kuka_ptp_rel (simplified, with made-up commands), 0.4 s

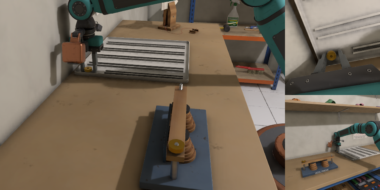R joints -6 31 71 0 77 -86, 954 92 820, 0 0 -100, -100 -3 -1, 37. Camera 589 957 1213, 16 -86 -48, -98 -18 1

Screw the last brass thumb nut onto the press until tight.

PTP_REL {A1 0.01, A2 -0.16, A3 -0.85, A4 0.00, A5 1.00, A6 -0.01}
GRIP(20.3)
